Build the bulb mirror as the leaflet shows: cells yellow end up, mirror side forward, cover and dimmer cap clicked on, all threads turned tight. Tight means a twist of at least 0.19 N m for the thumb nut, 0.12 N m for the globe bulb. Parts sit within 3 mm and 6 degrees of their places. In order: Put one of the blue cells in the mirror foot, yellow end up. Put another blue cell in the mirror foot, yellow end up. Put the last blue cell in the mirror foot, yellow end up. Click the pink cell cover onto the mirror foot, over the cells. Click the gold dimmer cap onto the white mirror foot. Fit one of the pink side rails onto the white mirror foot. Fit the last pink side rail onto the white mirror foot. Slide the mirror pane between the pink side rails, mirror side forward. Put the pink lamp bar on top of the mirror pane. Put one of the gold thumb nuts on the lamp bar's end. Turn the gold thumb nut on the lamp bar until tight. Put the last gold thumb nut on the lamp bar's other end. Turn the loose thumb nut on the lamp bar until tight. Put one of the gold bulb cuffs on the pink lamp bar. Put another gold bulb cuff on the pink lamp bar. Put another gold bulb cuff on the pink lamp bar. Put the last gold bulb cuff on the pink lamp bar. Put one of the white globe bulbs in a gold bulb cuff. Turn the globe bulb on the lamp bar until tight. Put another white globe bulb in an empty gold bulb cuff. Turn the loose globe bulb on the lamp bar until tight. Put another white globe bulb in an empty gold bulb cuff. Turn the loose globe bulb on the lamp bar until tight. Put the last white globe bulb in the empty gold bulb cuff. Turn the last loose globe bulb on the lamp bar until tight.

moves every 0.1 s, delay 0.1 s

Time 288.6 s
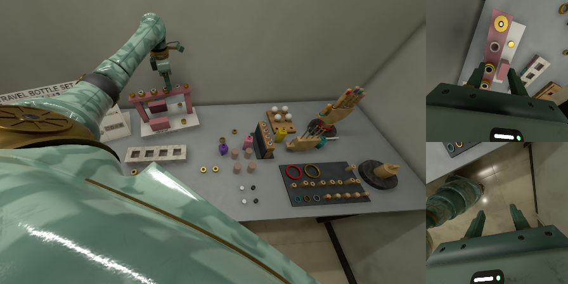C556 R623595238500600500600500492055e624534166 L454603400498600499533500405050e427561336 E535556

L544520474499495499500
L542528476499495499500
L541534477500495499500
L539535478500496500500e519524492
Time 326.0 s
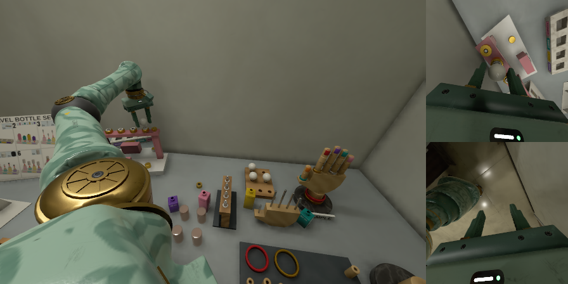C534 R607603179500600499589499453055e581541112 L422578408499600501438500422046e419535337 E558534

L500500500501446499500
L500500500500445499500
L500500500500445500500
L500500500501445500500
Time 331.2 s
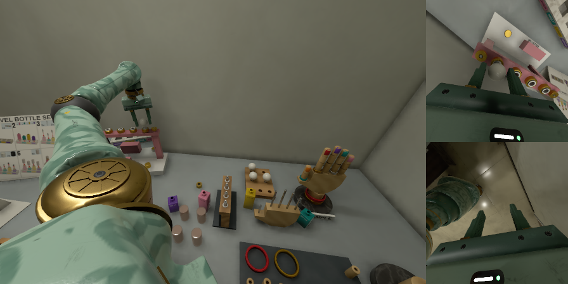C534 R607602179500600499589499453055e580541112 L422578408499600501407500462045e419535337 E558534

L499501499500472501500
L499500500500459500500
L500499500500450500500
L500500499500446500500
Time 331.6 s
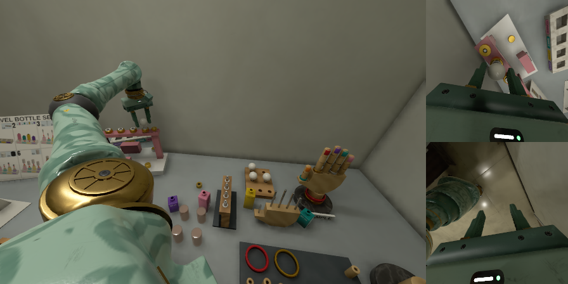C534 R607602179500600499589499453055e581541112 L422578408498600500436499423045e419533336 E558534

L500500499501445500500e498497498
L500500500501444500500
L499500500500444499500
L499500499500445500500
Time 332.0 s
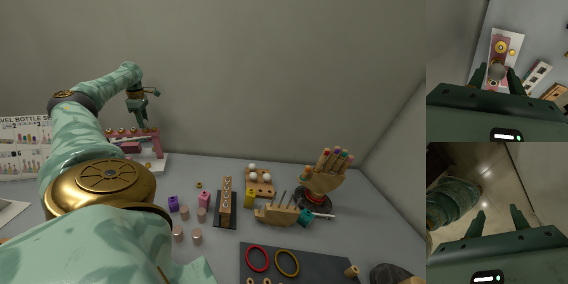C534 R607603179500600499589499453055e581541112 L422579408498600500514500401045e419532336 E558534

L500499500501445500500
L500499499501445500500
L500500499500445500500
L500500500500446499500
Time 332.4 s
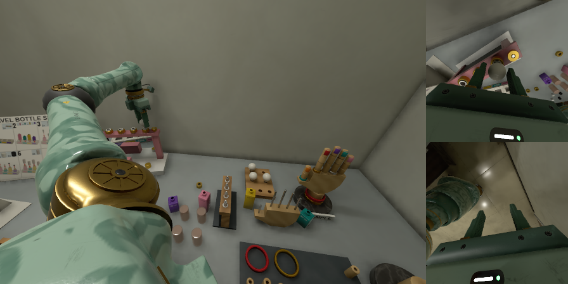C534 R607603179500600499589499453055e581541112 L422579408498600500583502444045e419528336 E558534

L500500500501445500500e501495500
L499499499501445500500
L499499500501445500500
L500500500500445500500
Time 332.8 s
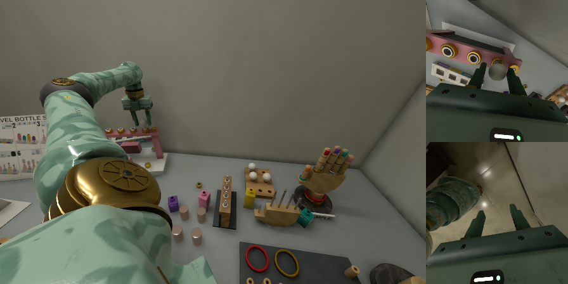C534 R607603179500600499589499453055e581541112 L422578408498600500597502523045e420525336 E558534

L500500500500447500500
L500500500501454500500
L499499499501465500500
L500499499501480499500
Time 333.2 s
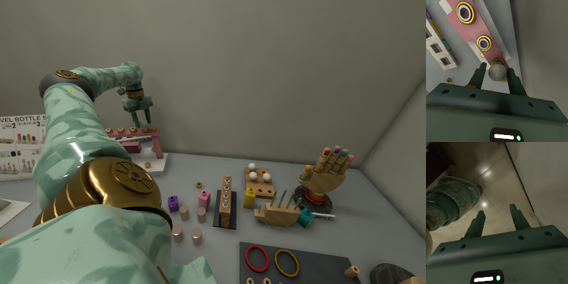C534 R607603179500600499589499453055e580541112 L422578408498600500556501583045e421521336 E558534

hold
L500500500500500500500
hold
L499500500500500500460
L499499499500501500460
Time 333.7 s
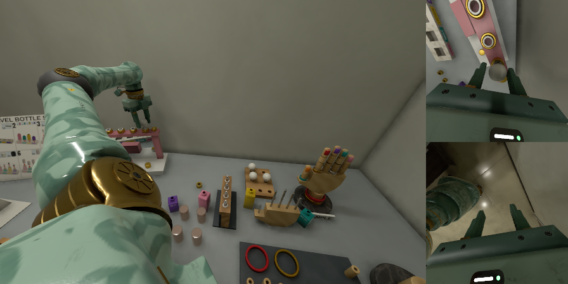C534 R607603179500600499589499453055e581541112 L422578408499600500547500588045e422520336 E558534

L500499499500504500462
L500499499500515500500
L499499499499529500500
L500499499499543500500
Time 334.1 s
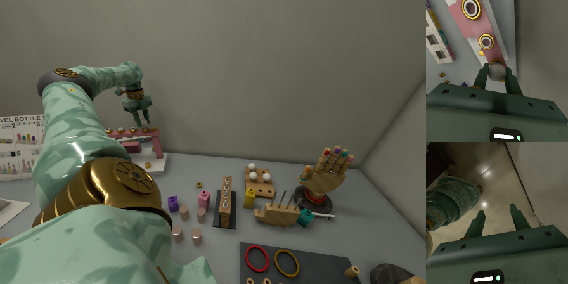C534 R607602179500600499589499453055e581541112 L422578408499600500555500583034e421520336 E558534

L500499499500551500500
L499499499500554500500
L499499499499555501500
L499498499499555501500
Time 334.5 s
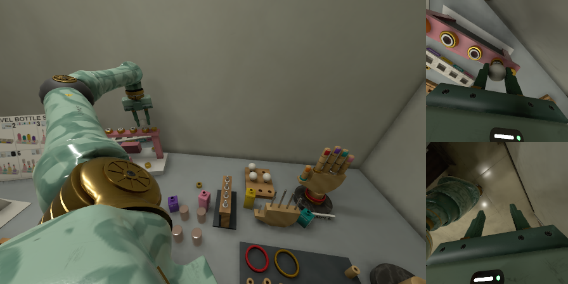C534 R607602179500600499589499453055e581541112 L422579408499600501596501527034e420524336 E558534

L499498499500555500500
L499498499500555500500
L499498499500555500500
L500498499500555500500
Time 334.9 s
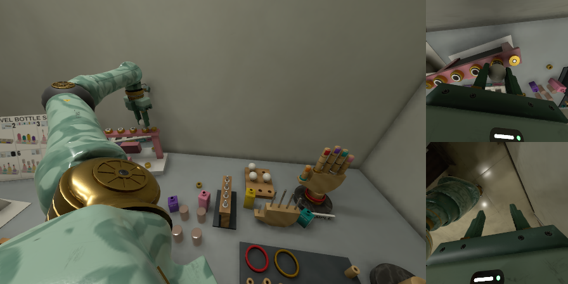C534 R607602179500600499589499453055e580541112 L422579408499600500584501447034e419527336 E558534

L500497499499554500500
L500497499499555500500
L499497499500555500500
L500497499499555500500
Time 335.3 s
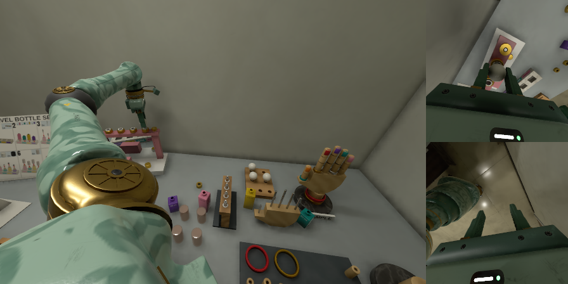C534 R607602179500600499589499453055e581541112 L422579408499600500518500402034e419530336 E558534

L500498499499555501500
L500498499500555500500
L500497499500553500500
L500497499500546500500
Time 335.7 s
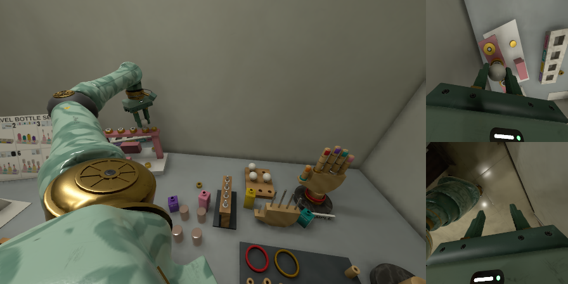C534 R607602179500600499589499453055e581541112 L422579408499600500439500420034e419532336 E558534

L500497499500536500500
L500497499500521500500
hold
hold
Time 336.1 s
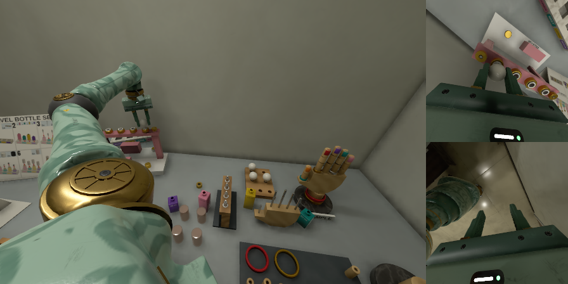C534 R607602179500600499589499453055e581541112 L422579408499600500407500463034e419533336 E558534

hold
L500497499500500501512
L500497499500497500500
L500497499500485500500
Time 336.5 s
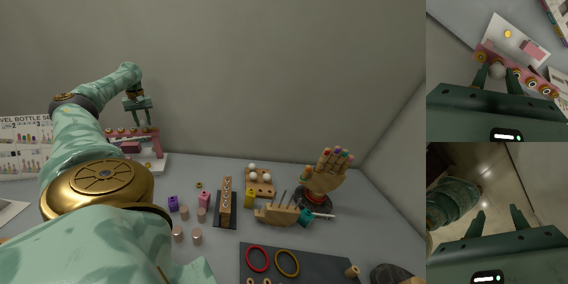C534 R607602179500600499589499453055e581541112 L422579408499600500407499463046e419533336 E558534

L500500500500472500500
L500501500500459500500
L500500499500450500500
L499499499500446500500
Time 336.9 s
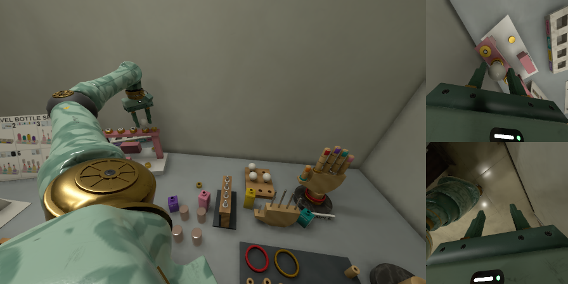C534 R607603179500600499589499453055e581541112 L422579408499600500435500424046e419532336 E558534

L499499499500445500500e500496499
L500500499500445500500
L500500500500445500500
L500500500500445500500
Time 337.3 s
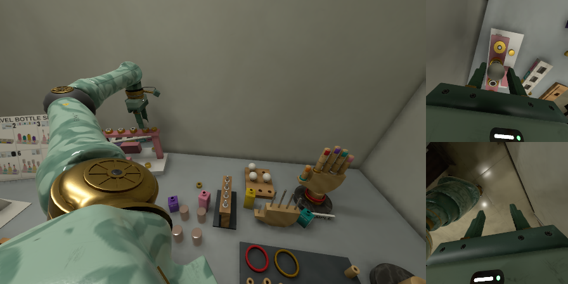C534 R607603179500600499589499453055e581541112 L422579408499600500513500401046e419529336 E558534

L500500499500445500500
L500500499500446500500
L500500500501445500500
L500500500501445500500
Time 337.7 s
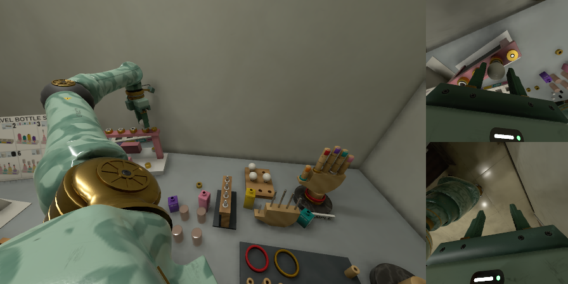C534 R607603179500600499589499453055e581541112 L422579408499600500582501442046e420525336 E558534

L500499499500446499500
L500499499500445499500e502494500
L499500500500445500500
L499500500500445500500
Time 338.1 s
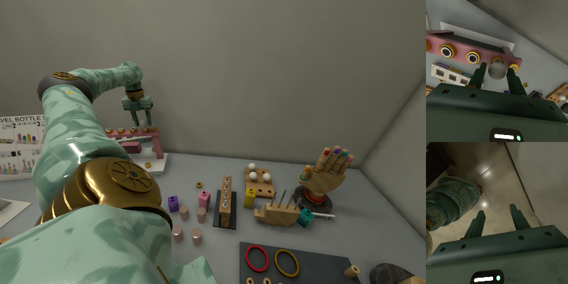C534 R607603179500600499589499453055e581541112 L422579408499600500598501521046e421522336 E558534

L500499500500447500500
L500499500500455500500
L500500500501465500500
L500500499501481500500e498499500
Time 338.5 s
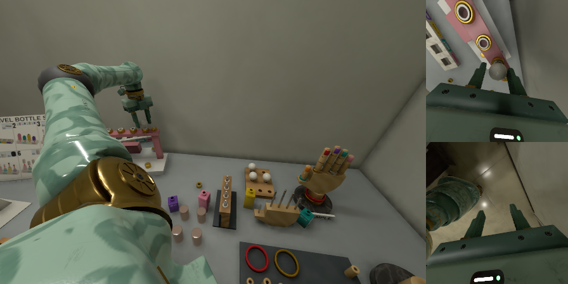C534 R607603179500600499589499453055e580541112 L422579408499600500558501581046e423518336 E558534

L500499499500494500500
hold
hold
L500500500500500500460
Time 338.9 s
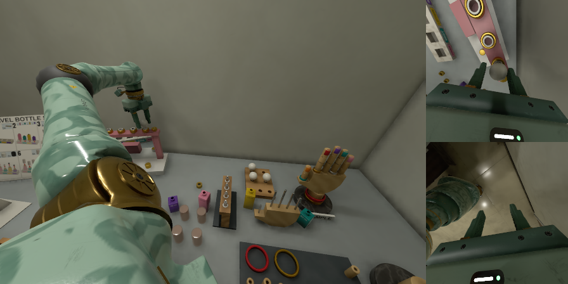C534 R607603179500600499589499453055e581541112 L422579408499600500549500587046e422518336 E558534

L499500500500501500460
L498500499500503500465
L499500499500513500500
L499500499500525500500
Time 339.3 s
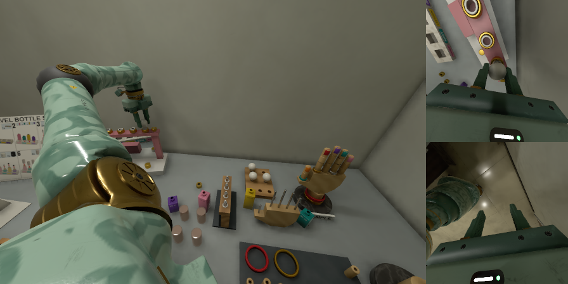C534 R607603179500600499589499453055e580541112 L422579408499600500552500585034e422518336 E558534

L499500499500537500500
L499499500500544500500
L499499500500547500500
L500499500500547500500
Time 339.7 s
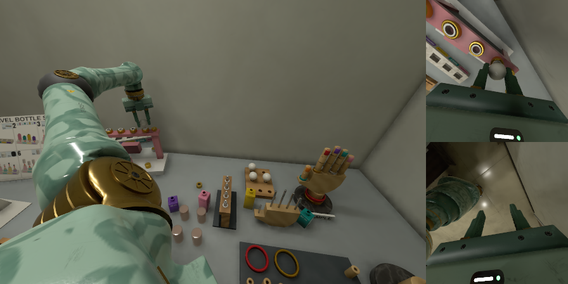C534 R607603179500600499589499453055e581541112 L422579408499600500590501543034e421521336 E558534

L500499500500547500500
L500499500500547500500
L500499500500547500500
L501498500500546500500
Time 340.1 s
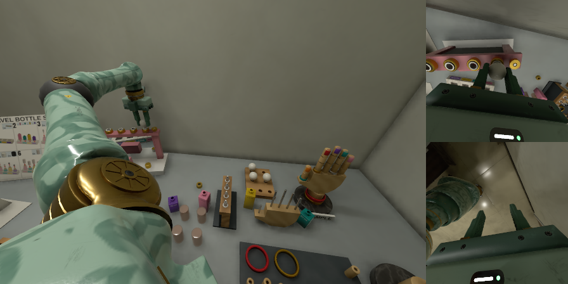C534 R607603179500600499589499453055e581541112 L422579408499600500596501473034e420524336 E558534

L501498500500546500500
L501498499500546500500
L501498499500540500500
L501498499500531500500
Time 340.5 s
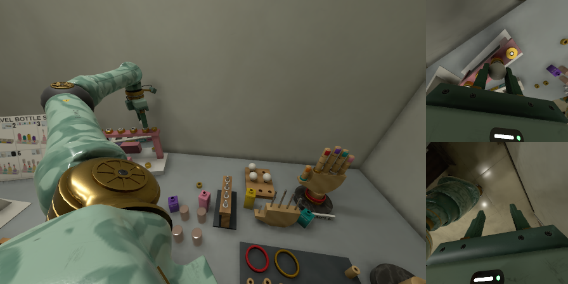C534 R607603179500600499589499453055e581541112 L422579408499600500558501418034e419527335 E558534

L501498499500521500500
L501498499500512500500
L501498499500508500500
L501498499500507500500
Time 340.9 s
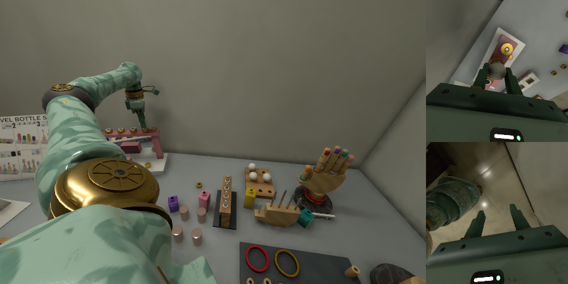C534 R607603179500600499589499453055e581541112 L422579408499600500533501406034e419528336 E558534

L501498499500506500500
L501498499500507500500
L501498499500513500500
L501498499499518500500
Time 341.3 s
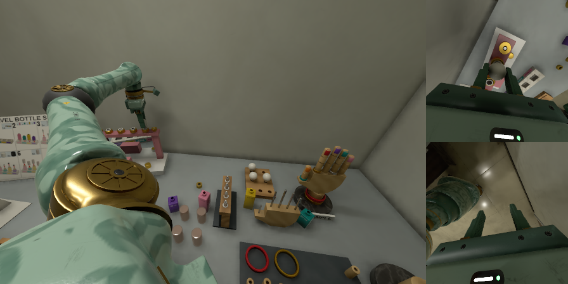C534 R607603179500600499589499453055e581541112 L422579408499600500521501402034e419528336 E558534

L501498499499521500500
L501498499500520500500
L500499499500499500500
hold
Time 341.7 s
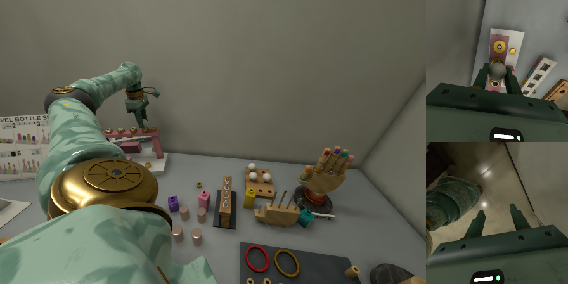C534 R607603179500600499589499453055e581541112 L422579408499600500495500400034e419529336 E558534

hold
hold
hold
L500499499500507500500
L500499499500513500500
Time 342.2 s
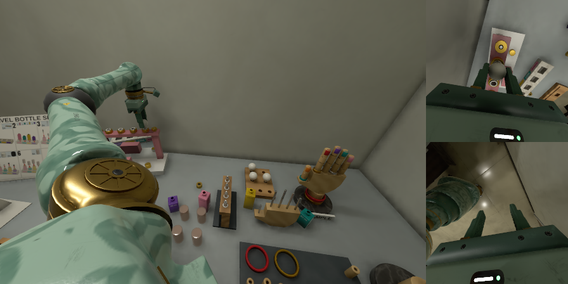C534 R607603179500600499589499453055e581541112 L422579408499600500501500400034e419529336 E558534

L500499499500510500500
hold
hold
L500499499500500500516
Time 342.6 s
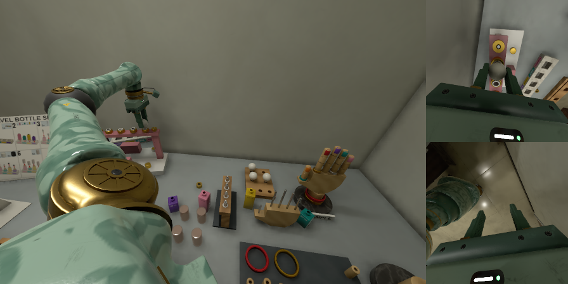C534 R607603179500600499589499453055e581541112 L422579408499600501490500400034e419529336 E558534

hold
hold
hold
L500498500
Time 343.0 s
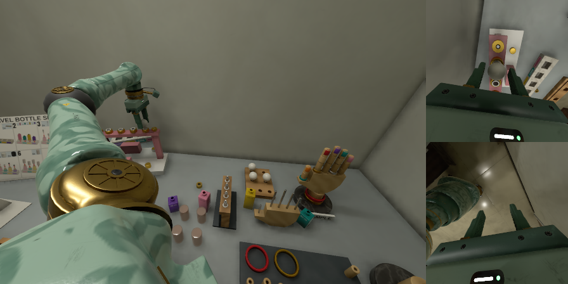C534 R607603179500600499589499453055e581541112 L422579408499600501490500400050e419529336 E558534

L500491500
L500482500
L500475500
L502474499500499500500
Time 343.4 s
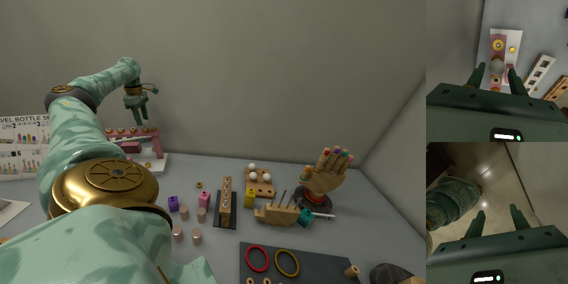C534 R607603179500600499589499453055e581541112 L422574408499600501490500400050e419529336 E558534

L516484497500494500500
L532496494500487500500
L543508491499482500500
L548515490499481500500
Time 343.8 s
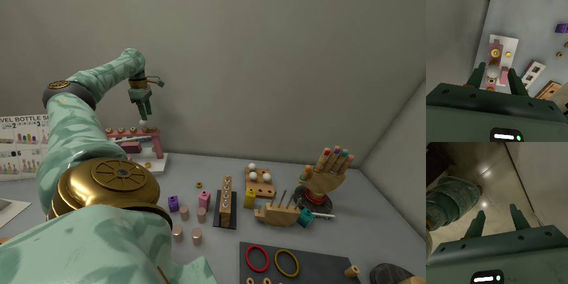C534 R607603179500600499589499453055e581541112 L431569407498600501504501400050e420526336 E558534

L549519490500480500500
L549520491500479499500
L549519490500480499500e509509510
L550519490500480499500e511511511
